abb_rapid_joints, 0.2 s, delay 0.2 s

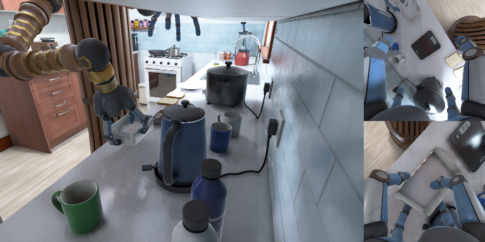R joints 28 59 -72 80 78 -99 3, 691 -55 100, -27 27 -93, 71 70 0, 105, tips 0 -63 179, 33 0 171, 3 62 179, -61 0 178. L joints -62 100 67 147 -101 -100 -33, 442 245 402, 23 -13 -97, -60 -80 -3, 195, tips 0 110 179, 110 0 179, 0 -110 179, -110 0 179. Torso joints 472. Camera 1360 -172 434, -81 41 -43, 45 90 1
T_ROB_R: MoveAbsJ [28.1,58.6,-72.0,80.3,77.8,-99.4,3.0], vmax, fine, tool0;
T_ROB_R: g_MoveTo 105.3;
T_ROB_R: Set_thumb [0.0,-62.7,178.6];
T_ROB_R: Set_index [32.6,0.0,170.9];
T_ROB_R: Set_middle [3.2,62.1,178.6];
T_ROB_R: Set_ring [-61.0,0.0,178.2];
T_ROB_L: MoveAbsJ [-62.0,100.4,67.1,147.2,-100.9,-100.0,-33.3], vmax, fine, tool0;
T_ROB_L: g_MoveTo 195.4;
T_ROB_L: Set_thumb [0.0,109.8,178.8];
T_ROB_L: Set_index [109.9,0.0,178.8];
T_ROB_L: Set_middle [0.0,-109.9,178.8];
T_ROB_L: Set_ring [-109.9,0.0,178.8];
Set_torso [471.9];

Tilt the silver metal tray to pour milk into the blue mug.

T_ROB_R: MoveAbsJ [27.8,58.6,-71.8,80.2,77.9,-99.3,3.7], vmax, fine, tool0;
T_ROB_R: g_MoveTo 90.6;
T_ROB_R: Set_thumb [0.0,-38.6,172.4];
T_ROB_R: Set_index [32.2,0.0,170.7];
T_ROB_R: Set_middle [-7.9,28.1,168.5];
T_ROB_R: Set_ring [-32.0,-2.5,170.2];
